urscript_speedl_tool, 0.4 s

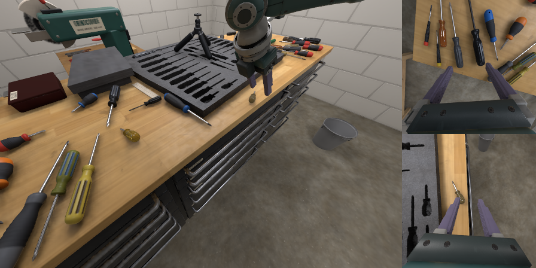R 175 210 365, 47 82 33, 58 -1 -81, 43. L -414 160 -68, -3 100 8, 38 -6 92, 80. Camera 283, 0 76 66, 100 0 0

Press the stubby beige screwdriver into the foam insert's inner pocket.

speedl(in_tool([0.021, -0.028, 0.019, 0.43, 0.11, -0.56]), a=5) # right
rq_move(118) # right
speedl(in_tool([0.000, 0.000, 0.000, 0.00, 0.00, 0.00]), a=5) # left
rq_move(0) # left
